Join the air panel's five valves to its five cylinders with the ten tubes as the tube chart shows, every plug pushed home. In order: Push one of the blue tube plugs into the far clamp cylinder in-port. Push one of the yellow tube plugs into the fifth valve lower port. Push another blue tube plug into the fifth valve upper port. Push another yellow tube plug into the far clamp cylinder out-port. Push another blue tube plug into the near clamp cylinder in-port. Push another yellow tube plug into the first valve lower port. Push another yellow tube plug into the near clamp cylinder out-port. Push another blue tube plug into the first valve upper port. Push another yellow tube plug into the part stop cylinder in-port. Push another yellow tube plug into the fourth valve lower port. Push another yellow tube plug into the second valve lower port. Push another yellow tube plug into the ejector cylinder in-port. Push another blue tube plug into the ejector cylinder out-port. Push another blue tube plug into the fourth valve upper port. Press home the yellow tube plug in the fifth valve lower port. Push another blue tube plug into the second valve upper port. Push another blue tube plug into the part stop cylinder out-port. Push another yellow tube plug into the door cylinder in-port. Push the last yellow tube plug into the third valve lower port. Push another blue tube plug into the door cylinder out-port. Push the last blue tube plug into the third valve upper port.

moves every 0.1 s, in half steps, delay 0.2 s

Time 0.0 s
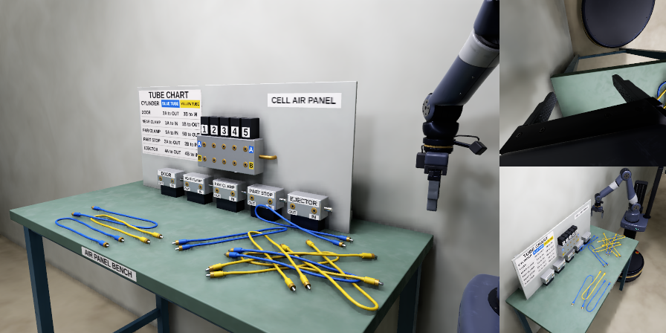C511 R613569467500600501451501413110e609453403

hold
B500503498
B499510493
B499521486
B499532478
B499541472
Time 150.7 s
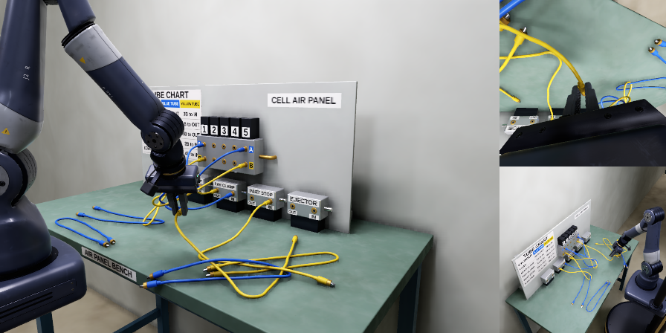C511 R455572461505589545400500509012e410448418

R487478548502514502500
R519458568502520502500
R543448584502524500500
R552442593502526500500
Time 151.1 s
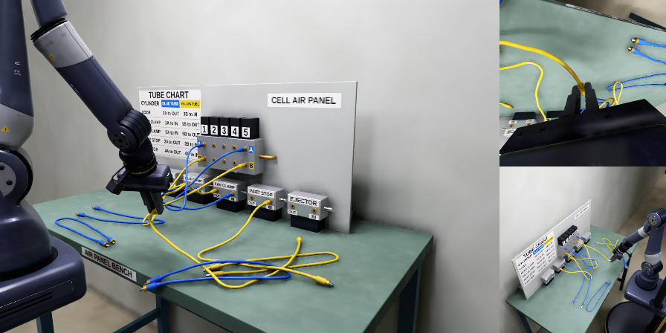C511 R443571466509589544402500520012e401446418

R557442596502526500500
R559442598502528500500
R559442600502528500500
R557444598502528500500
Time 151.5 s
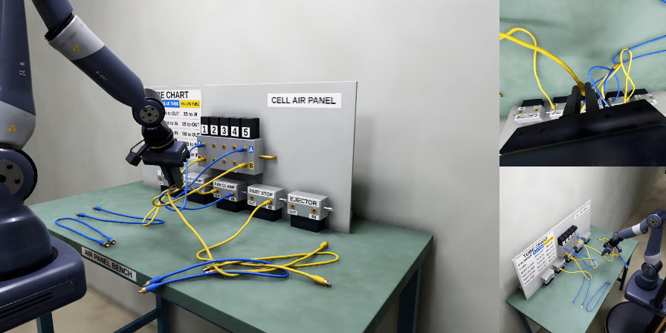C511 R454559485517589543407500537012e400446421

R559448598502526498500
R556458594504522498500
R550476587504516500500
R545496578502510500500
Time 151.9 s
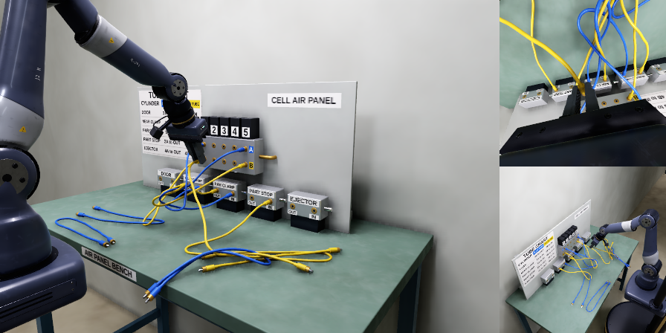C511 R467547507526588539416500555012e405449431

R537522560
R529540541
R521544528
R516540522
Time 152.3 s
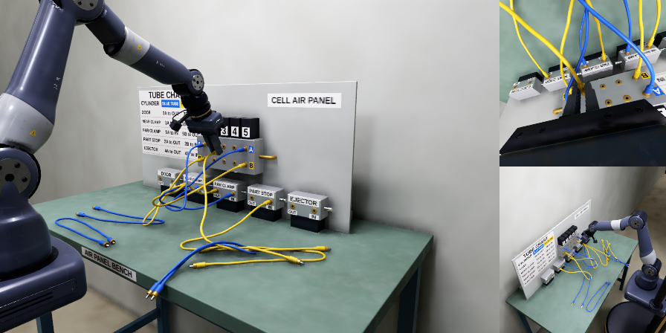C511 R477546524529588537421500562012e413455443

R512530515
R507518507
R502506502
hold
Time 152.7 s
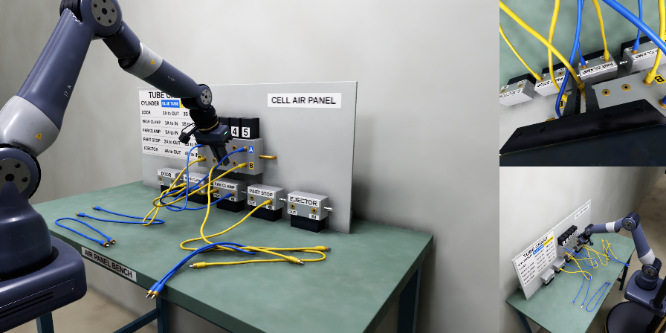C511 R481555530529588538421500561012e418461450

hold
R502500502
R507500505502500500500
R511500511502500498500
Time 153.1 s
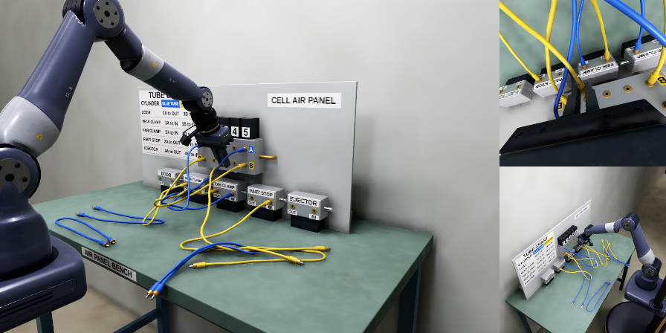C511 R481556530530588538421500561012e418461451

R513498513504498498500
R511500513
R511500511
R509498509
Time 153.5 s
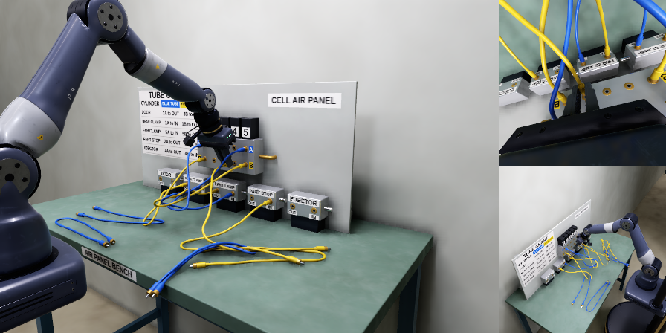C511 R483556533530587540421500561012e420463452

R507498507
R505498506502500498500
hold
hold
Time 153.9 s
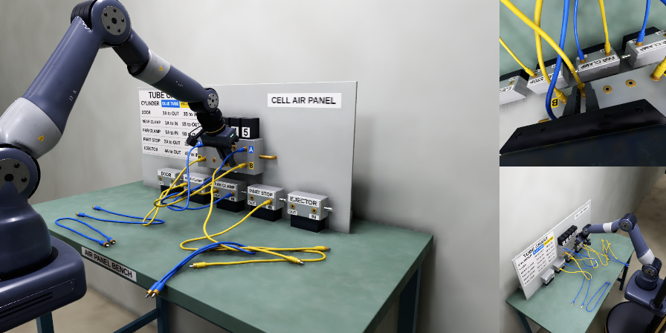C511 R485556534530587539421500561012e421464453

R505498508
R509498513
R512498515
R514498519
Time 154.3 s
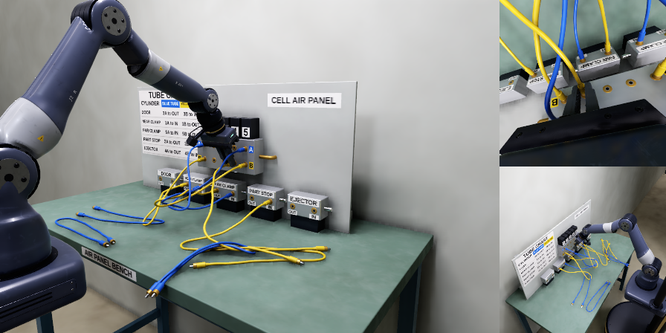C511 R485556535530587539421500561012e421464454

hold
hold
R502498504
R498498496
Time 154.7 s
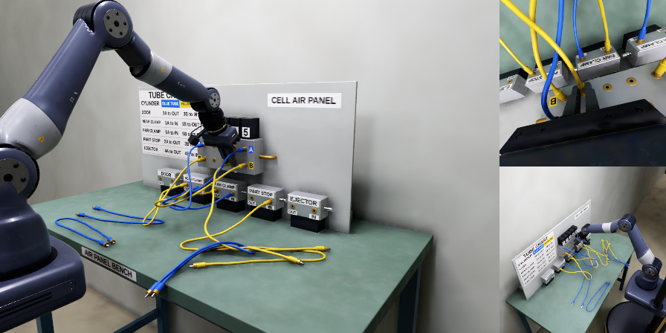C511 R486556536530587539421500561012e422466455

R495498494
hold
hold
R498498496500500500517
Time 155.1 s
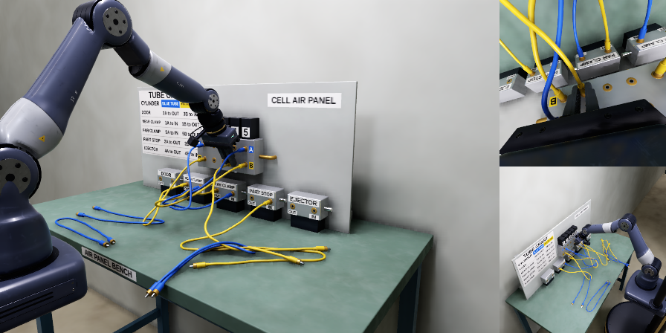C511 R486556536531586540421500561012e421465454

R498498498
R495488494
R493478489
R488464483
R488456481
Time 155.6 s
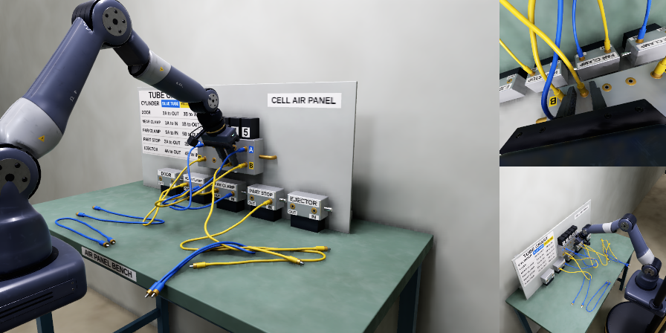C511 R485556536531586540421500561029e421464454

R488460483
R490474485
R495486490
hold
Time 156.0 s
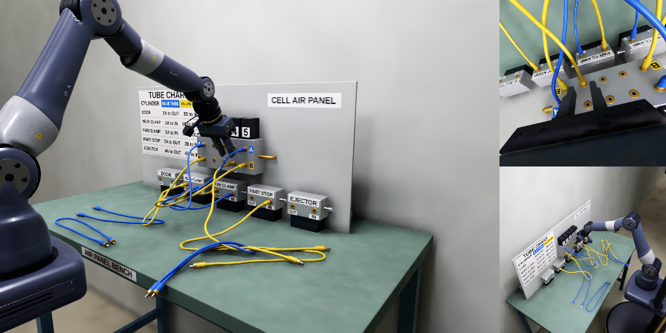C511 R483548532531586540421500561029e417460449

hold
hold
R498490496
R495480490
R492468481500502500500
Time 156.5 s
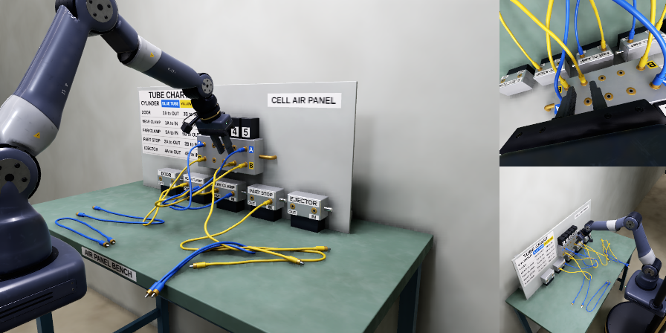C511 R482546531531586540421500561029e416459448

R495460470500506502500
R505460455498518502500
R521470437498530500500
R538492421498542500500
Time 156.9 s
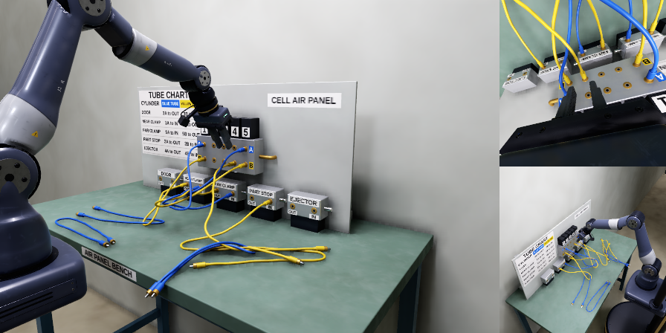C511 R481540528531586540422500562029e414456444

R551510410498552502500
R560528401498560502500
R562538399498562500500
R560544401498560500500
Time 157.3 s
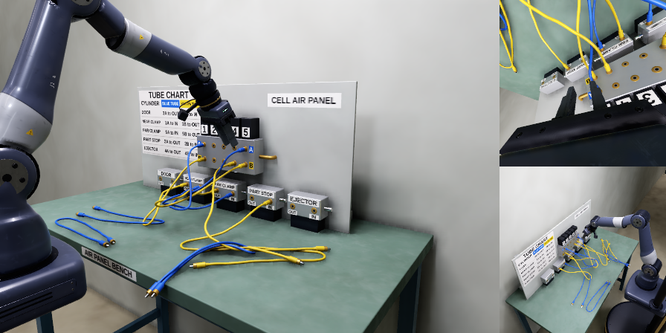C511 R488538512540587528444500583029e412453438

R558548401498560502500
R558554399498562502500
R557556397500562502500
R556560399500560502500
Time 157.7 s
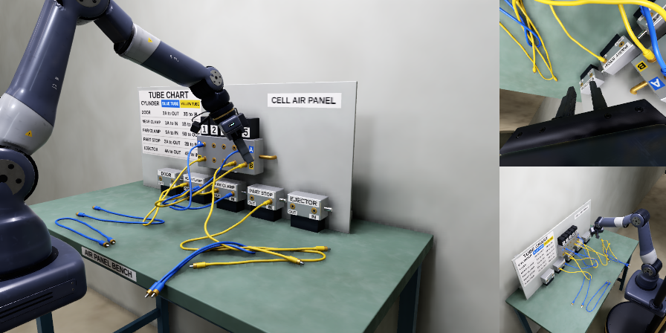C511 R501547490547588507486500599029e418455437

R556562401498558500500
R554568402498552500500
R552572406500542500500
R549578416500530500500
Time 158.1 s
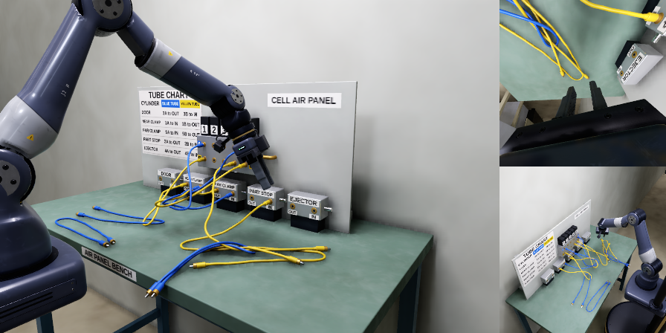C511 R514560469544589486531500595029e430461438

R541580431500518500500
R529576451
R517564468
R506546483
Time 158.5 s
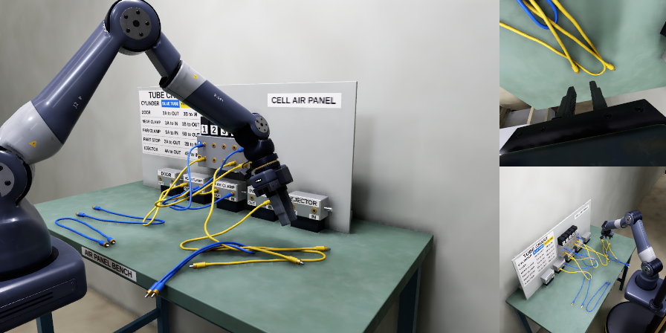C511 R525577450538589476553500585029e443470437

R501526494
R498512498500500500500
hold
R498498500
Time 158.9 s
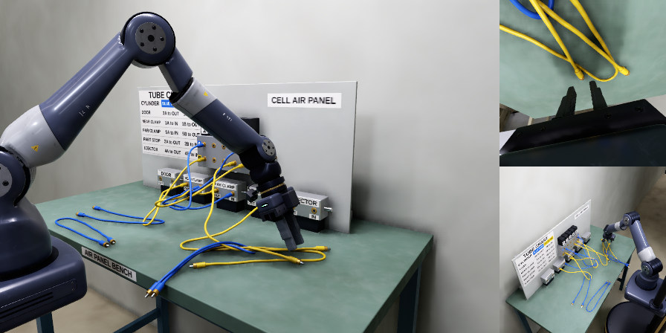C511 R527588446538589476553500585029e449476436

hold
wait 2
R506502495500496500493
R515508488500492500500
R522514482502488500500
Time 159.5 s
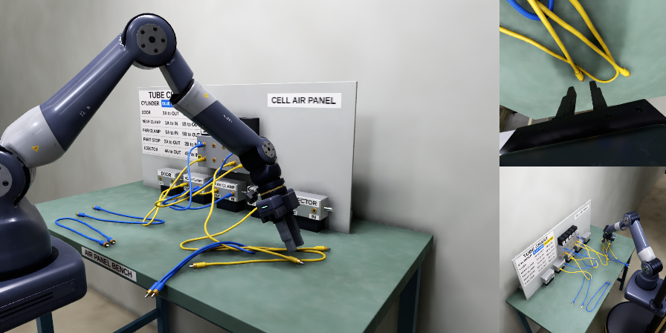C511 R527589446538589476553500585029e449476436

R526518479502486500500
R522522484500488500500
R515526490500492500500
R506524495
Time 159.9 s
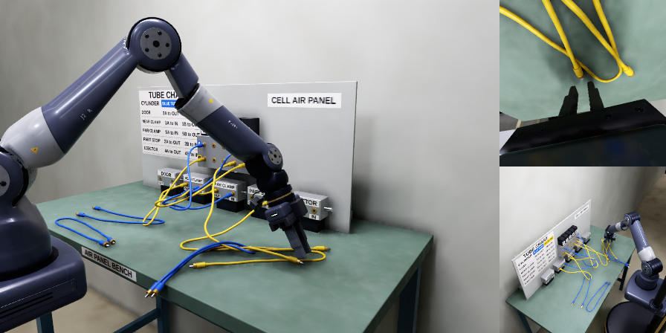C511 R532592442540589480545500589022e452479434

R500516498
hold
hold
hold
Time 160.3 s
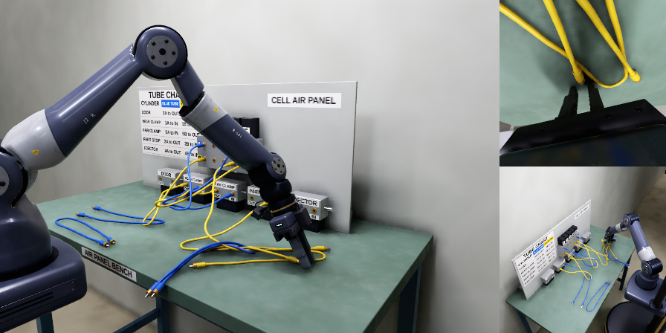C511 R534597442540589481543500590022e455482434

R500498500
R500500502
R500500504
R500498504
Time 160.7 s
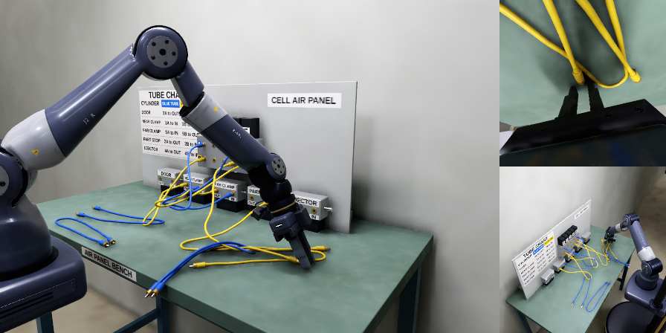C511 R534597442541589481543500590022e455482434

hold
R498498500
R494498503
R488498503
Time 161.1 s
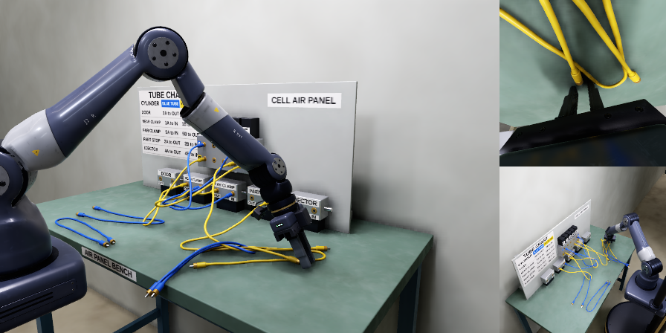C511 R534597442540589481543500590022e456483434

R483498506
R477500509
R475500511
R477500509
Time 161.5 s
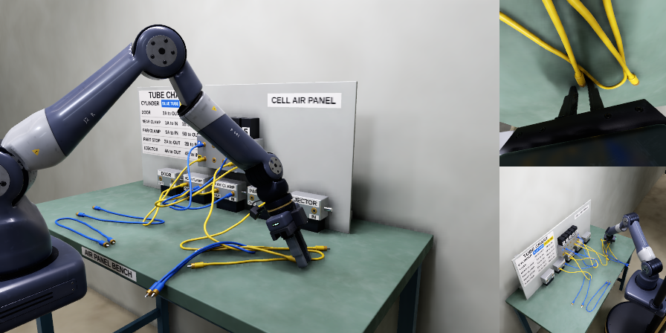C511 R531597444541589481543500590022e455482435

R481500506
R487500505
hold
hold
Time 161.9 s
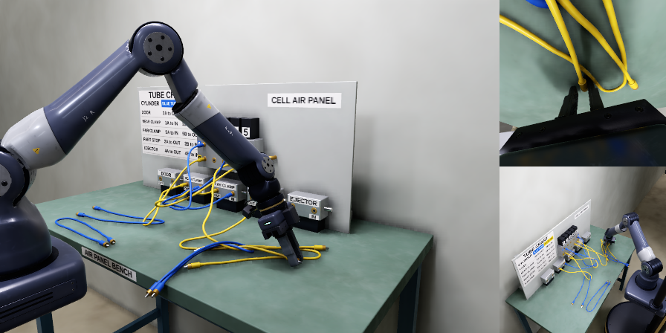C511 R527597446541589481543500590022e453480436

hold
hold
hold
hold
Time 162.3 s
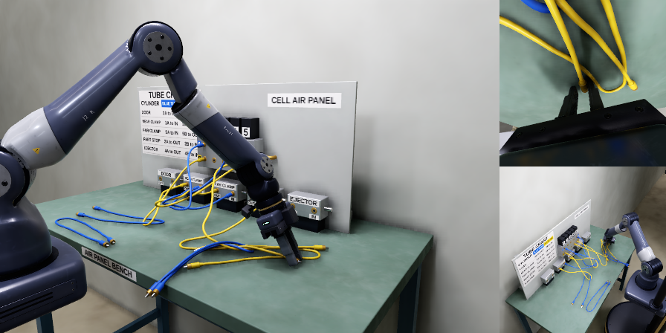C511 R527597446541589481543500590022e453480436

hold
hold
R492500503
R487498505
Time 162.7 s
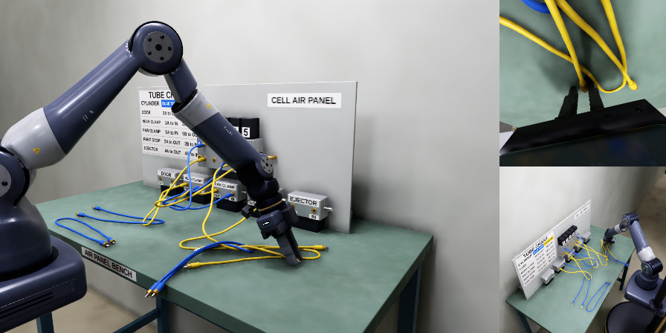C511 R527597446541589481543500590022e453480436

hold
hold
hold
hold
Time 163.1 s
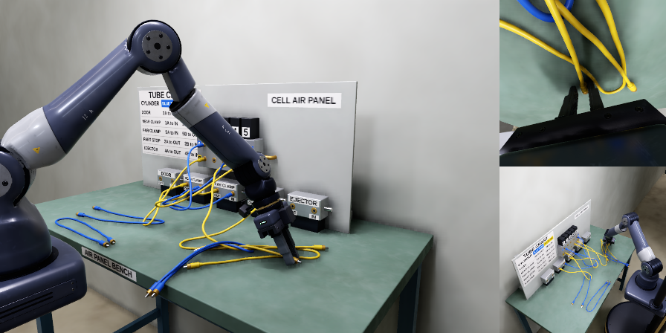C511 R525597447541589481543500590022e452479437

R498498500500500500478
hold
hold
hold
hold
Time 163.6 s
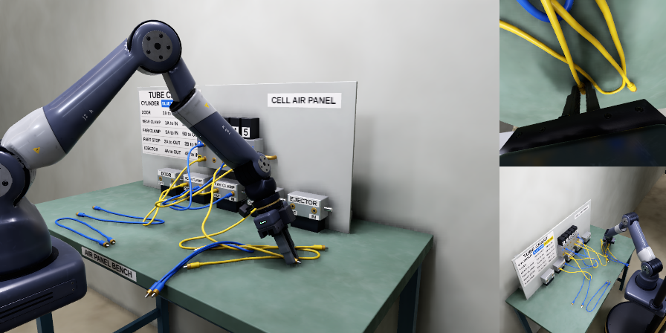C511 R525597447540589481543500590012e452479437

hold
R500488498
R498474500
R493454507500496500500
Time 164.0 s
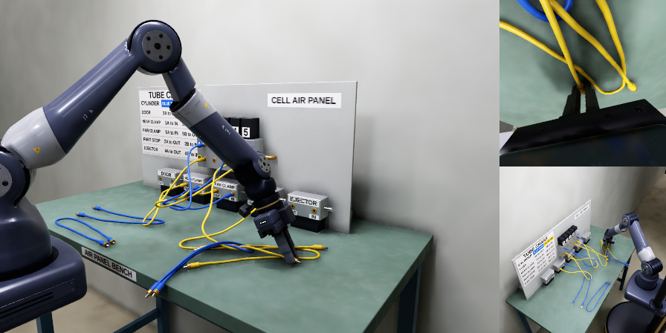C511 R525597447540589481543500590012e452479437

R488438515500490500500
R473424533500482498500
R461422552500474498500
R447422572500464496500
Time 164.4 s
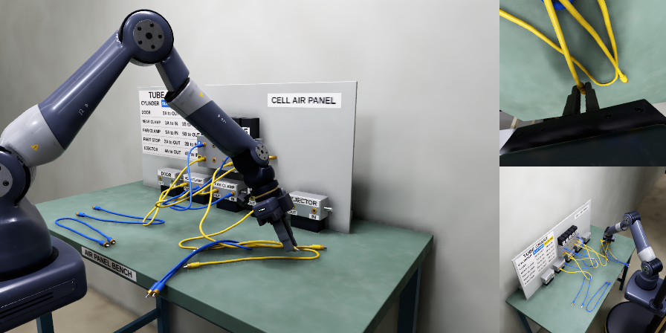C511 R524588449541589482540500592012e447473436

R441428583500458496500
R437428587500456496500
R437430587500456498500
R435430587500456498500
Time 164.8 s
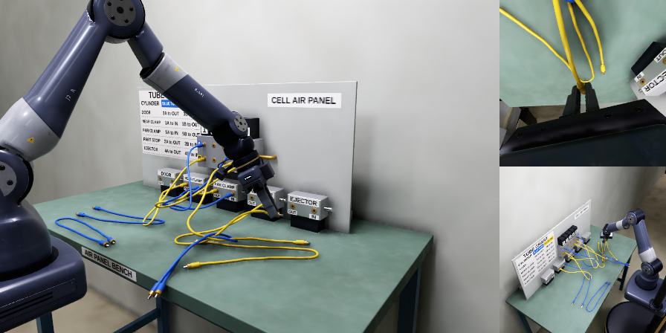C511 R514571464547588493515500599012e433462436

R433428590502456498500
R435432589502456498500
R433432592502454496500
R432442594502452496500
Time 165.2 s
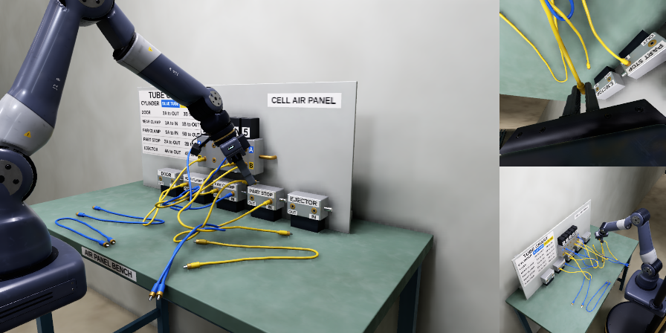C511 R500556483549586508483500598012e418454435

R428454596504452498500
R426470598504452498500
R421480605504450498500
R421488603504458500500
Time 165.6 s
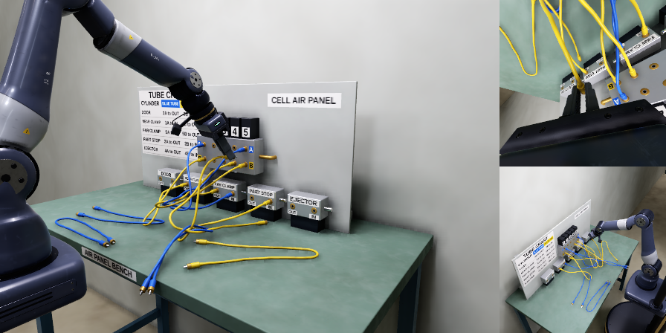C511 R485544504546585526450501586012e409451434

R423494603504466500500
R433506592502478500500
R450520574502488500500
R470536560
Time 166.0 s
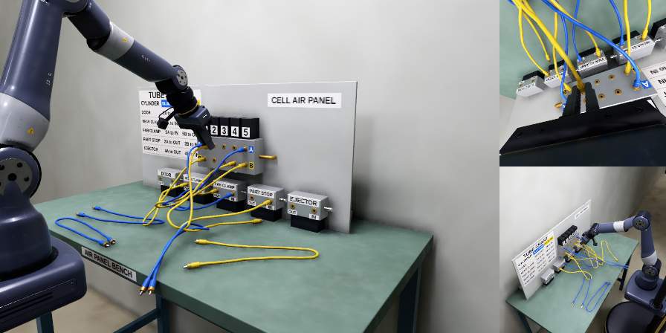C511 R468541527537583541425500566012e406452440

R493548543
R507548529
R515542523
R513528513
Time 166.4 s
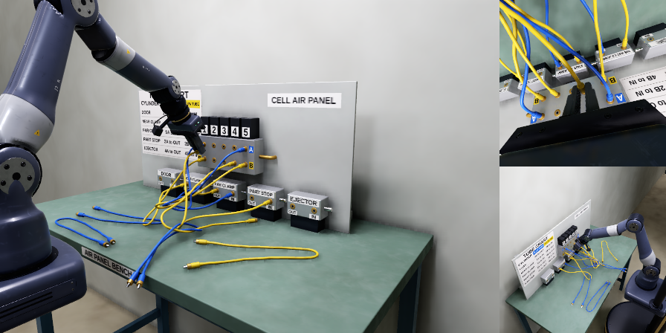C511 R461548540535583543422500562012e407457450

R509518507
hold
hold
R500498498
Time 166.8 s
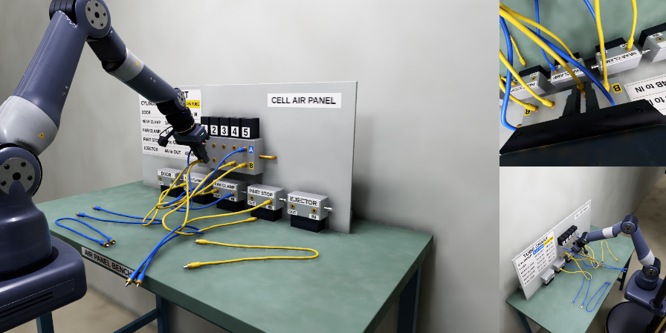C511 R463555544535583544422500562012e410461455

hold
hold
R504500502502498500500
R507500505502498498500
R511500511504498498500
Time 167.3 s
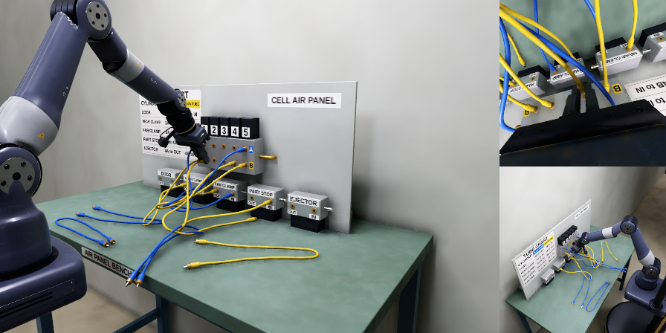C511 R463556545535583544422500562012e410461456

R512500515506498497500
R514500515
R513498513502500498500
R509498509502500498500
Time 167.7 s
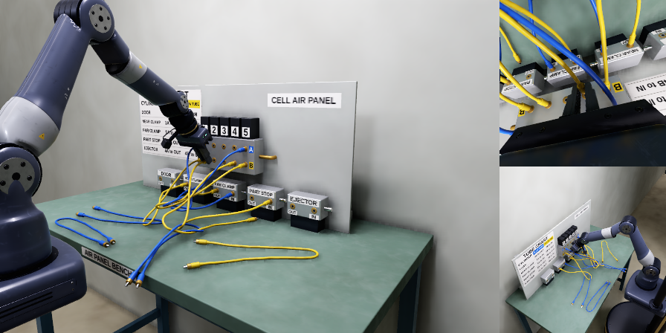C511 R466556547535581546421500561012e411462457

R507496507
hold
hold
hold
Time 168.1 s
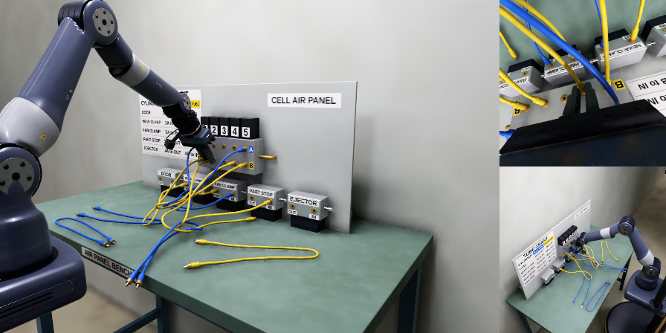C511 R467556549536581547421500561012e412464458

R507496507
R509496513
R512496515
R514496517
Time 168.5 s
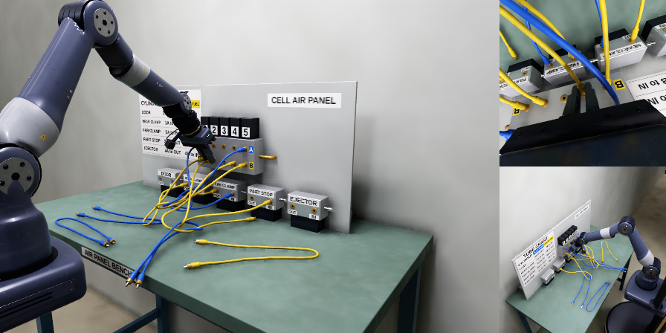C511 R468556549536581547420500561012e413464459

R512496515
hold
hold
hold
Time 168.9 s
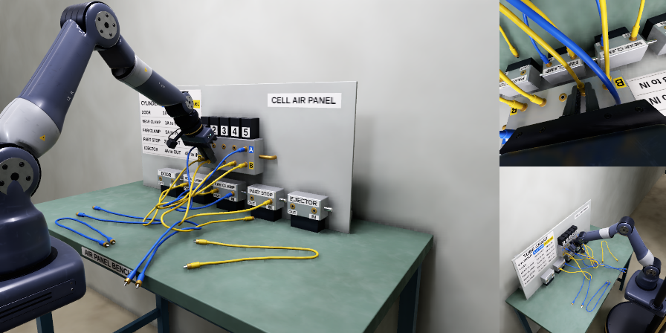C511 R468556550535581546421500561012e413465460

R502498504
R498498496
R497498494
hold
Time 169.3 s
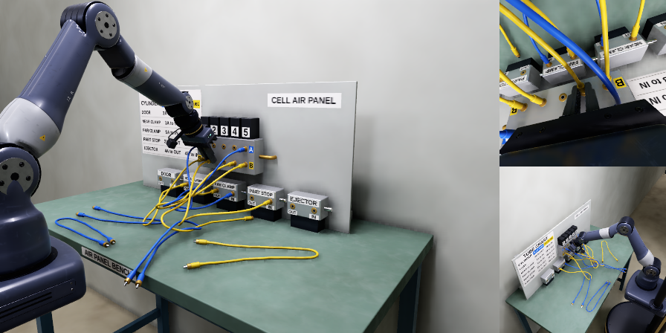C511 R468556550536581546421500561012e413465460

hold
R500498496500500500516
R500498498
R497490494
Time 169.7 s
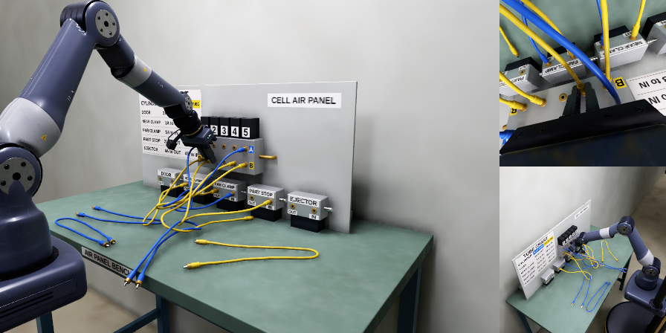C511 R468556550536580548420500561012e413464459

R493478491
R488462483
R486456479
R488460481
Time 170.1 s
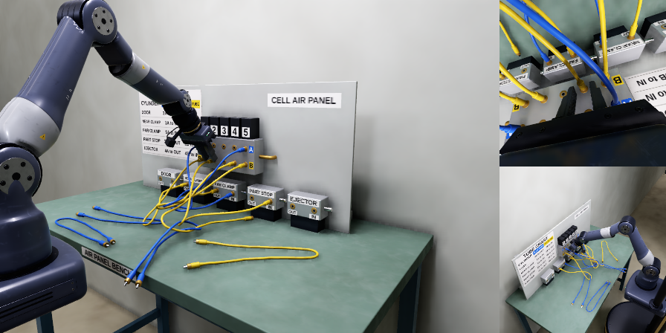C511 R467553549536580548420500561028e412463458

R493472487
R497486492
hold
R500498498
